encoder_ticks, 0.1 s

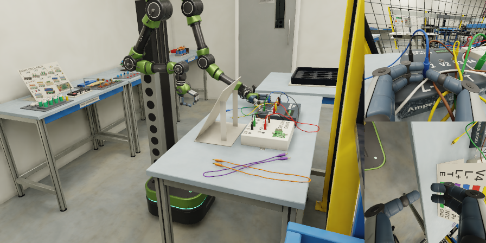R joints 1 -43 135 0 -99 -1, 258 -222 960, 55 0 -84, 84 0 55, 19, tips 0 -18 129, 12 18 131, -12 17 131. L joints -7 8 55 106 -50 -29, 655 48 933, 96 -25 -10, -26 -97 -5, 3, tips 0 10 127, 12 -11 130, -12 -10 130. Torso joints 769. Base. Camera 978 -1717 1505, -44 82 -36, 89 45 -7
2055,1556,3586,2046,924,2042,19,0,-18,129,12,18,131,-12,17,131,1965,2142,2674,3251,1484,1719,3,0,10,127,12,-11,130,-12,-10,130,769,0,0,2048

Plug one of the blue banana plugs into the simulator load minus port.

2056,1556,3585,2046,924,2041,19,0,-19,129,12,18,131,-12,17,131,1964,2137,2703,3220,1495,1764,12,0,17,129,12,-16,131,-12,-16,130,769,0,0,2048
